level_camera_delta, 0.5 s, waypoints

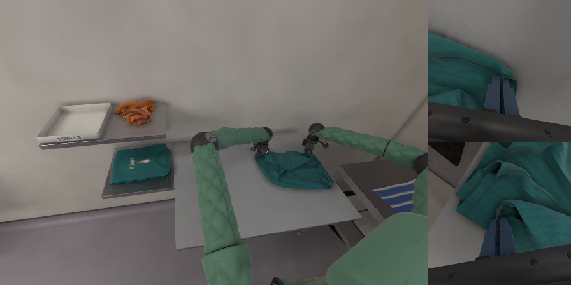R 627 938 924, 0 100 0, -47 -1 -88, 4. L 311 949 913, -1 99 10, -44 -9 89, 3. Base. Camera 966, 1 67 74, 100 -2 0

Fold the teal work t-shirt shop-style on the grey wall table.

R497489501501497500496 L498491497500500500499 B500499500
